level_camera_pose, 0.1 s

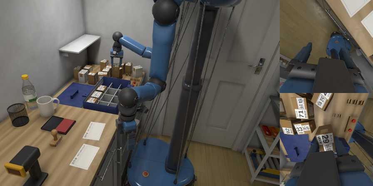R -143 638 1399, -5 100 1, 100 5 9, 53. L -19 639 624, 0 100 0, -38 0 93, 94. Base. Camera 1639, 3 53 85, 100 -6 0
R464660600495600501600505509053 L495660406500600500462500593094 B500500500

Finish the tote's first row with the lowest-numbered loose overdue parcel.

R462654597493600501590506542051
